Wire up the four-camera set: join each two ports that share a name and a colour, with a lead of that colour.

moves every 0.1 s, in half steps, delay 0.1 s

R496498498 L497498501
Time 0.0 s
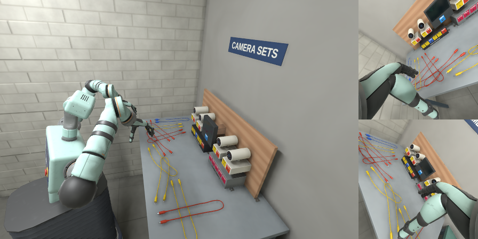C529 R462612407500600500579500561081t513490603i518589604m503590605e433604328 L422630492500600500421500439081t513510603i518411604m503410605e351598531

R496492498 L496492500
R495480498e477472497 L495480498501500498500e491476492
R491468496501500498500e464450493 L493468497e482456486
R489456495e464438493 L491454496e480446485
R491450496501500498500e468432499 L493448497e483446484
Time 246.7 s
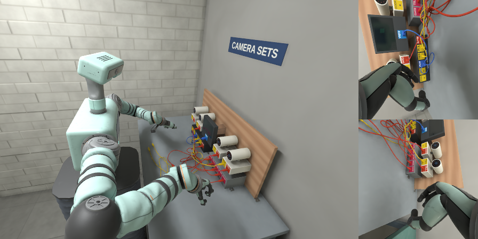C529 R536647355540587472557500582012t514522591i515556592m505536562e465580293 L486663506502572570400501501013t514480590i514444591m505464562e417651531

L436534483501476503500t500498499i500503499e448582429
L447528486501480503500t500502501i499496501e448570429
L447534486502478501500m500500501e442558429
L442544483502476501500e435550428
L444550484502474501500e436540431
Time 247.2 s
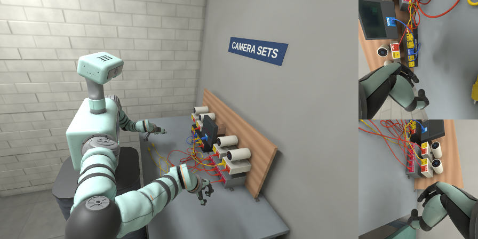C529 R536647355540587472557500582012t514522591i515556592m505536562e466580293 L469673502485571568402500479011t514477590i514444591m505463562e402669513

L452554485502472501500e445530437
L467550490500474500500e460522446
L483540495500480500500e475516456
L494522499500490500500
hold
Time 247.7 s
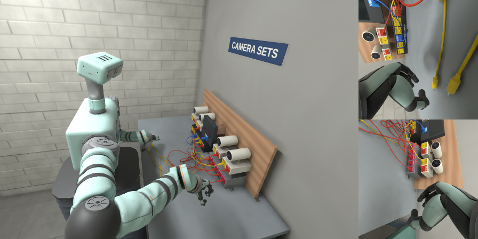C529 R536647355540587472557500582012t514522591i515556592m505536562e466580293 L460686498470571564409500458012t514477590i514443591m505463563e392674500

hold
hold
hold
L498512504499498502500e495500496
L498526504e490500493
L499528502
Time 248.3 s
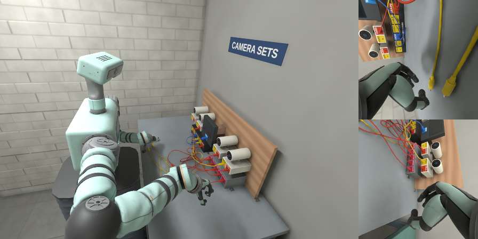C529 R536647355540587472557500582012t514522591i515556592m505536562e466580293 L460689499469571564410499457012t514477590i514443591m505463563e391674499

L497524501t500497500i500502500
L497516501t500495500i500505500
L497510501
L497504501i500505500
Li500505500
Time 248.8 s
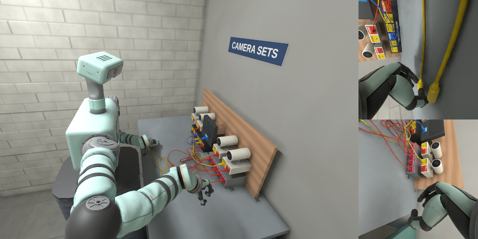C529 R536647355540587472557500582012t514522591i515556592m505536562e466580293 L460694499469571564410499457006t514473590i515447591m505463563e390674500

Li500505500
Lt500499500i500505500
Lt500500499i500503499
Lt501493496i502507495m500500498
Lt502487492i503512491m500500497
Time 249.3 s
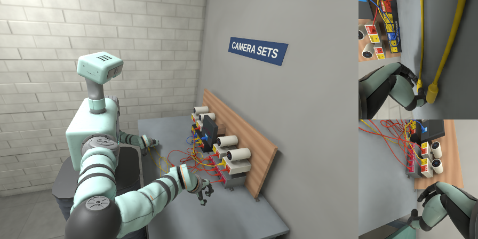C529 R536647355540587472557500582012t514522591i515556592m505536562e466580293 L460694499469571564410499457003t514473590i515451592m505463562e390674500

Lt502486492i503512491
Lt502488495i502511494m500500497
Lt500493497i501507497m500500497
L499496502
L504482506m500500497
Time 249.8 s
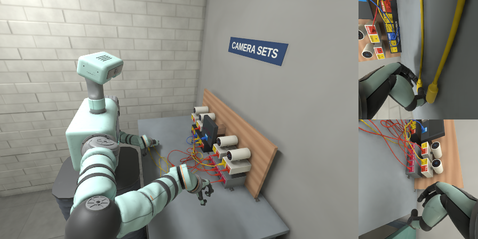C529 R536647355540587472557500582012t514522591i515556592m505536562e466580293 L460694499469571564410499457003t515472590i515452591m505463558e391674500

L512466512t501493497
L529456524
L546452535t501492496m500500498
L559450545501504498500m500500498e559494526
L568452554501508498500t501490496i502509495e565484541
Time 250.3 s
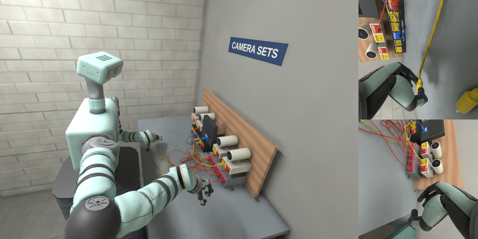C529 R536647355540587472557500582012t514522591i515556592m505536562e466580293 L468685505469571563410499457003t515472590i515452592m505463555e400674502

L573456558500510500500t501492496i502508495m500499498e563476551
L572458560500512500500i502508496e559466559
L572460560501514498500t501491496i501509495
L573462558499516497500t501489495i501511494
L573464558498520499500t502487494i502512493
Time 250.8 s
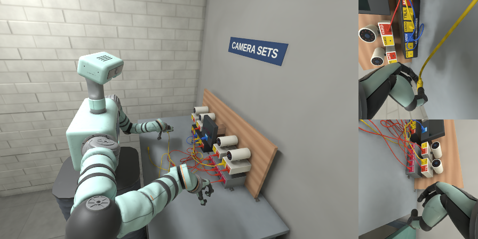C529 R536647355540587472557500582012t514522591i515556592m505536562e465580293 L489674521476571566406499467003t515472590i516452592m505462553e416665517

L571462557498524499500t502486493i503513492e534430572
L555452548497534497500t502484491i503514490
L533442534496548498500
L512442518496558498500
L498448505496564498500
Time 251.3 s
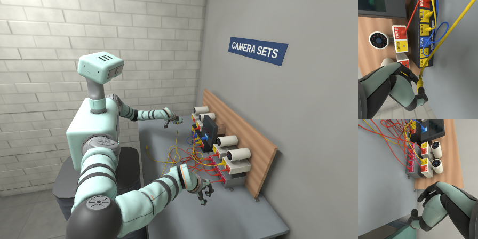C529 R536647355540587472557500582012t514522591i515556592m505536562e465580293 L505661534499572569400499499003t515472591i515452592m505462553e416644537

L491464500496566500500
L491484500495564502500
L493504501495562502500
L493520501495560502500
L492530503495552502500
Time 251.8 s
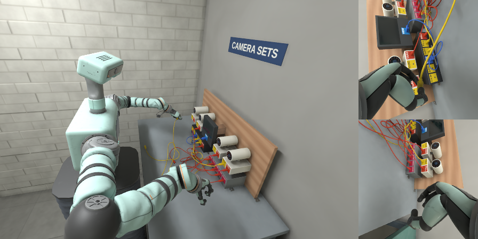C529 R536647355540587472557500582012t514522591i515556592m505536562e466580293 L505656534536575555417499556003t515472591i515452592m505462553e400625547

L494536504497546501500e482474507
L495538502497540501500
L500538504497536501500t500488494i502511494
L518540510499534502500t500493496i501507496
L537544514499534502500
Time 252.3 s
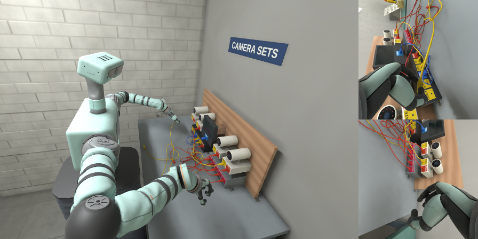C529 R536647355540587472557500582012t514522591i515556592m505536562e465580293 L506667535553577535445500584002t515472590i517452592m505462553e401623547

L557546519499534502500
L572550520499532502500t501491496i501508495
L569548517500526500500t501490495i502510494
L556542511502518501500t501488494i502511493
L536536507502510501500t502486493i503512492
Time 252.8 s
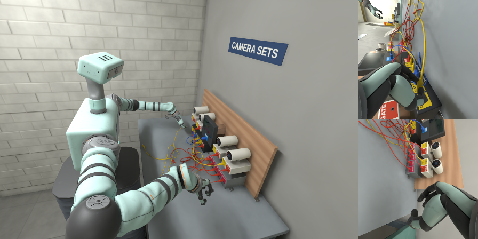C529 R536647356540587472557500582012t514522591i515556592m505536562e465580293 L523681540560578518471501596003t515472590i515452592m505462553e423637539

L518530504t502485492i503514491
L505516502t502485492i500514490
Lt502489494i502511493
Lt501493496i502507496
hold
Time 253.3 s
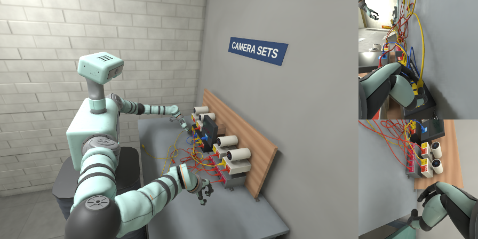C529 R536647355540587472557500582012t514522591i515556592m505536562e465580293 L527686540561578516474500596003t515472591i515452592m505462553e428640537

hold
hold
hold
L504496500501500498500
L511494500502500495500
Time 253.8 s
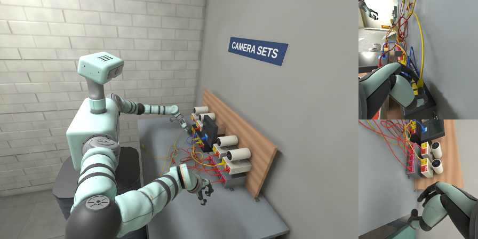C529 R536647355540587472557500582012t514522591i515556592m505536562e465580293 L527687541561578517473500596003t515472590i517452592m505462553e428640536

L511494500501500494500
L511494500501500494500
L509494500
L506496501
L505496502
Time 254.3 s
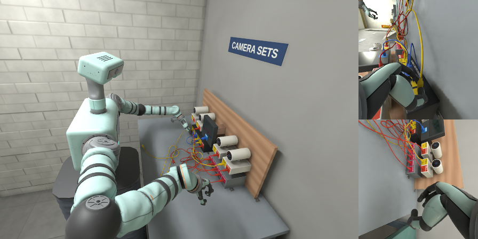C529 R536647355540587472557500582012t514522591i515556592m505536562e465580293 L531686541564575518473500596003t515472590i517452592m505462553e431640535

L506496501
hold
Li500508496
Li500507496
hold
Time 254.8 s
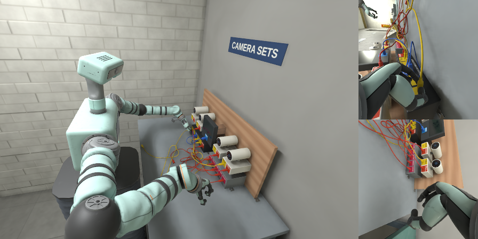C529 R536647355540587472557500582012t514522591i515556592m505536562e465580293 L532686541564575518473500596003t516472590i516452592m505462553e432640535

L499498502t501491496i502509495
Lt501489495i502510494
Li502511494
Lt500493497i499507496
Lt500492497
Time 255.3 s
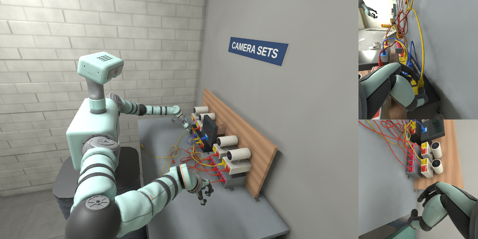C529 R536647355540587472557500582012t514522591i515556592m505536562e465580293 L532686541564575517473500596003t516472590i515452592m505462553e432640534

Lt501490495i502509494
Lt501489495i502510494
Lt501490495
Lt500493497i501507496
Lt500491496i502508495
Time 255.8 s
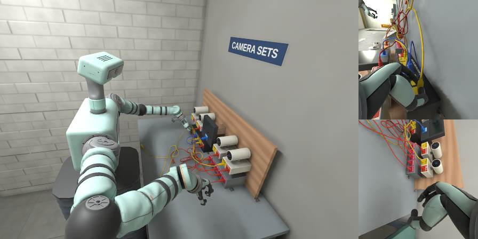C529 R536647355540587472557500582012t514522591i515556592m505536562e465580293 L532686541564575518473500596003t516472590i515452592m505462553e432640534

Lt500492496i501508496
L503496503i501507496
L507496503
L509496504t500491496i502509495
L510498507t500489495i502511494
